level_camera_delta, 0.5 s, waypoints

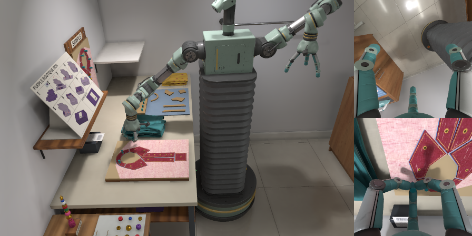R -311 986 1297, -10 99 1, -52 -4 -85, 7, tips 0 -13 132, 11 6 132, -8 5 130. L 596 592 1297, 0 100 0, -100 0 -1, 142, tips 0 82 147, 71 -41 147, -71 -41 147. Base. Camera 1073, -3 55 84, 100 5 0

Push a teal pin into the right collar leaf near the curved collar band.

R504542481498499498493t500511492i487489487m506495497 L500500501500500500500 B500500500
